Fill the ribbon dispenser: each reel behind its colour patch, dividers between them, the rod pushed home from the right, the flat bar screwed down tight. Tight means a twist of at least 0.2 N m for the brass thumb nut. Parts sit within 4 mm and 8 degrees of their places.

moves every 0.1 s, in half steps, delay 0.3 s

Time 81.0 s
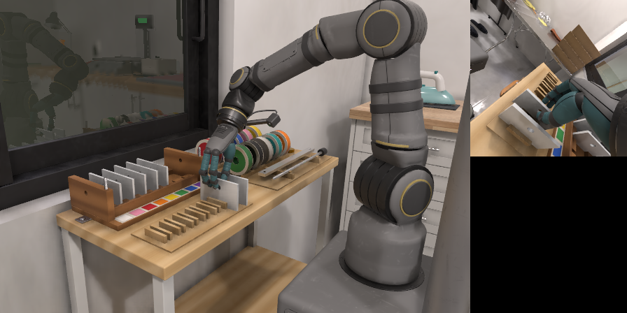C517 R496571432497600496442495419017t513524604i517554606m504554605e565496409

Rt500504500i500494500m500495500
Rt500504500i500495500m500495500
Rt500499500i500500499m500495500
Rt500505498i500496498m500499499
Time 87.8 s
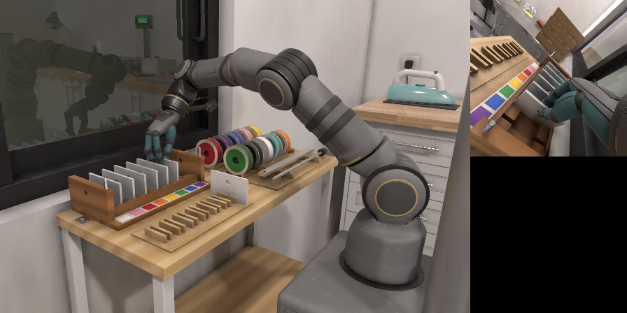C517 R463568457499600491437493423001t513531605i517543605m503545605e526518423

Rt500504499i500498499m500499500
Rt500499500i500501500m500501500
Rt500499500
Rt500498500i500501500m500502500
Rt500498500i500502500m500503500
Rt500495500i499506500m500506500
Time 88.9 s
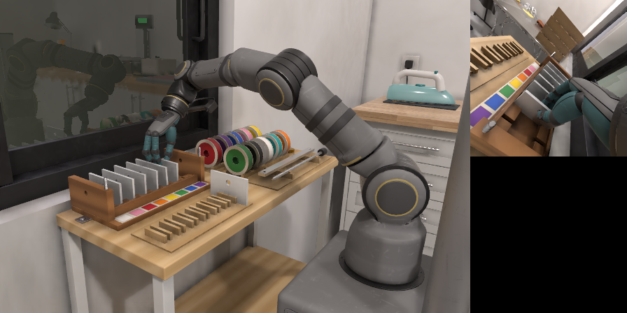C517 R463569457499600491437493422013t512525605i517550606m503551605e526518423

hold
Rm501504501
R500496500m501504501
R501478498m501505501
R505458497m500505501
R530444485502498501500
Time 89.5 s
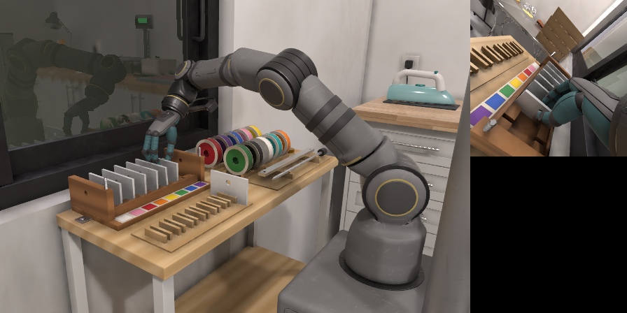C517 R463569457499600491437492423017t512524605i517555606m504553605e526518423

R563442473m499499500
R591456460503496503500m500497500
R610474450503496503500
R619490444503494503500
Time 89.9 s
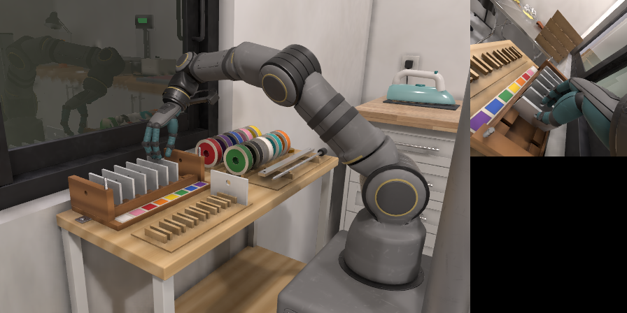C517 R465563456499600491438493422020t512524605i517555606m504558606e528516422

R623498442
R623504442503494500500
R619512444503494500500
R593526454
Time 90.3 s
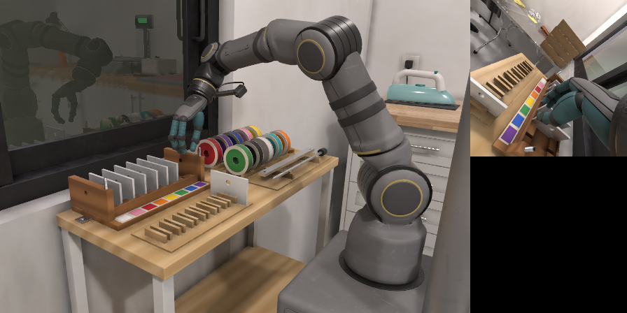C517 R481558448497600493439493421018t512524605i517555606m504555606e541504414

R563538469502496501500
R534534483
hold
hold
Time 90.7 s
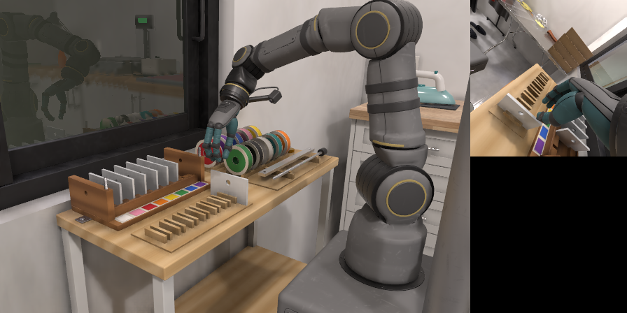C517 R498560440497600495441494420018t512524605i517555606m504554606e563496411

hold
hold
hold
hold
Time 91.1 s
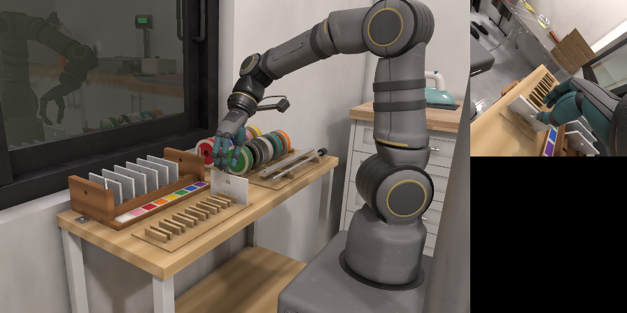C517 R501564439496600495441494419018t512524605i517555606m504554606e568496411

hold
R499514502
R500528503
R500538503
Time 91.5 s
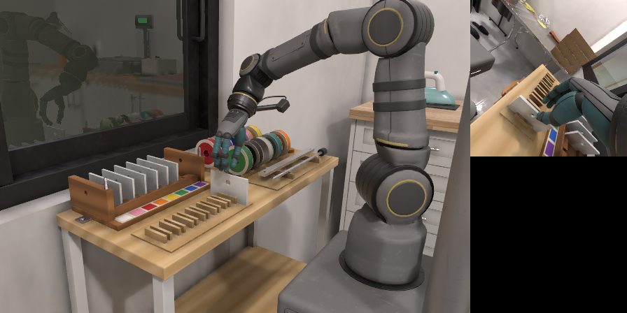C517 R501564439496600495442494419018t512524605i517555606m504554606e567496411

R500538503
hold
R502514501
hold
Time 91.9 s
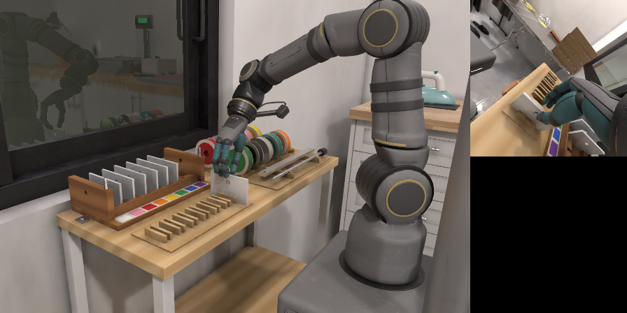C517 R501568439496600495442494419018t512524605i517555606m504554606e566496411

hold
hold
R499500502t500504500i500496500m500496500
Rt500506500i500494500m500494500
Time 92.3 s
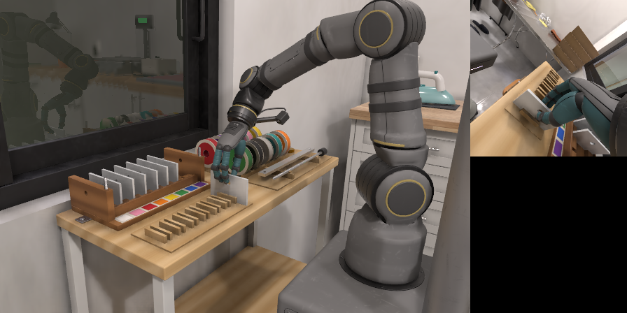C517 R501571439496600495442494419018t512524605i517555606m504554606e564496411

Ri500494500m500494500
Rt500506500i500493500m500494500
Rt500505500i500494500m500494500
Rt500505499i500493499m500494499
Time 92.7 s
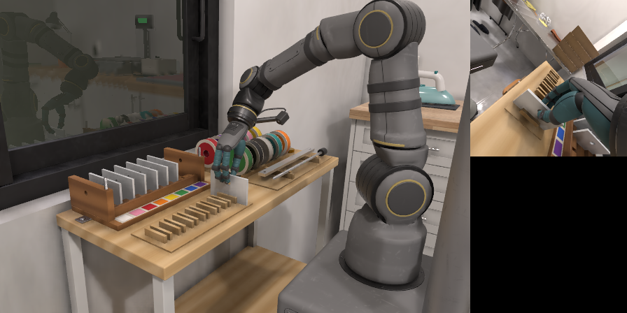C517 R501571439496600495442494419010t512528605i517551606m504550606e564496411

Rt501504499i500497499m500498499
Rt501509497i500495498m500498498
Rt502514495i499493497m500497498
Rm500496498
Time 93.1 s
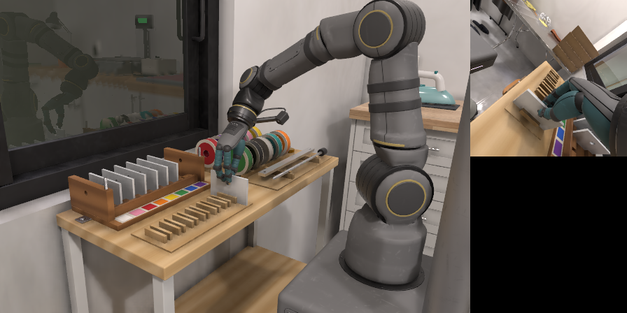C517 R501571439496600495442494419002t512531605i518545606m504545606e564496411

Rt501514495i499491496m500495497
Rt501513495
hold
R500496500
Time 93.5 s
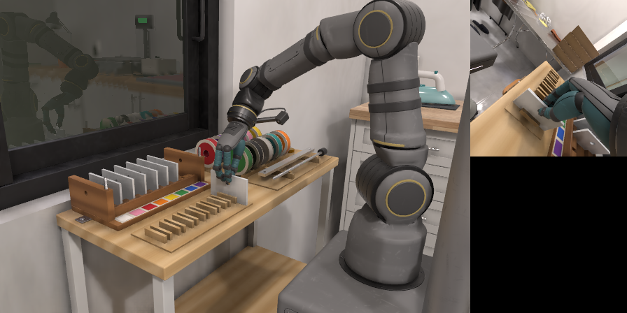C517 R501571439496600495442494419000t513532605i517545606m504546606e564496411

R500490500
R500482500
R500474503
R500464503
